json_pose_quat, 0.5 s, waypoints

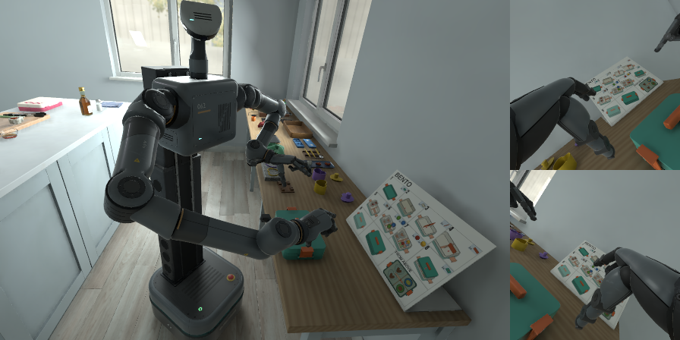R 597 -21 180, 21 61 -77, 36 68 64, 71, tips 17 -13 122, 29 104 124, 6 44 75, -13 40 66. L 390 217 181, 63 11 -77, -72 -27 -64, 96, tips 17 13 122, 29 -106 123, 6 -107 125, -13 -40 66. Base. Camera 723 -633 669, -48 75 -46, 82 57 8
{"right": {"position": [0.597, -0.021, 0.180], "rotation": [0.034, 0.210, 0.916, 0.340], "gripper": 0.071, "thumb": [0.017, -0.013, 0.122], "index": [0.029, 0.104, 0.124], "middle": [0.006, 0.044, 0.075], "ring": [-0.013, 0.040, 0.066]}, "left": {"position": [0.390, 0.217, 0.181], "rotation": [0.246, -0.760, 0.553, -0.239], "gripper": 0.096, "thumb": [0.017, 0.013, 0.122], "index": [0.029, -0.106, 0.123], "middle": [0.006, -0.107, 0.125], "ring": [-0.013, -0.040, 0.066]}, "base": [0.000, 0.000, 0.000]}

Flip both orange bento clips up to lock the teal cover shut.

{"right": {"position": [0.589, -0.035, 0.201], "rotation": [0.032, 0.209, 0.916, 0.341], "index": [0.029, 0.105, 0.124]}, "left": {"position": [0.376, 0.211, 0.202], "rotation": [0.247, -0.760, 0.552, -0.239]}, "base": [0.000, 0.000, -0.001]}
